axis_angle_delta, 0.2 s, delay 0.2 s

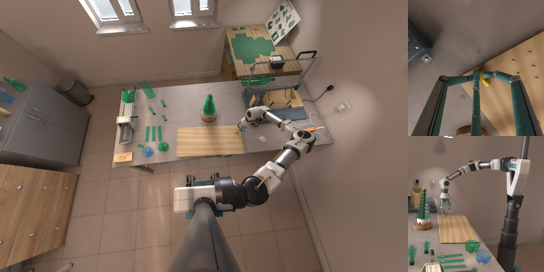R 531 -360 28, 2 10 -99, -49 87 8, 18, tips 0 -1 197, 17 16 199, 19 -10 184. Base. Camera 42 -14 1154, 37 -2 -93, -7 -100 -1

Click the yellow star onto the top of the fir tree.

position: -0.1 -0.1 1.6; rotation: 0.01 -1.00 -0.06 0.1; gripper: 2.7; thumb: 0.0 2.2 -1.1; index: -3.3 -2.6 -1.7; middle: -0.2 0.0 0.2
base: 0.0 0.0 0.0
